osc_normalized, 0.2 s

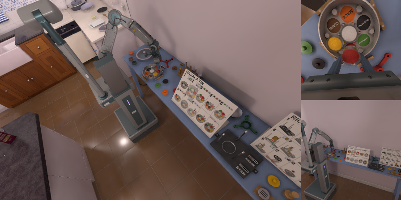R -92 -426 80, 0 0 -100, 87 -49 0, 52. Base. Camera -980 49 993, 54 -18 -82, -54 -82 -18

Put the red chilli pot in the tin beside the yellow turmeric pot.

[0.002, -0.001, -0.032, 0.000, 0.000, 0.000, 0.24, 0.000, 0.000, 0.000]
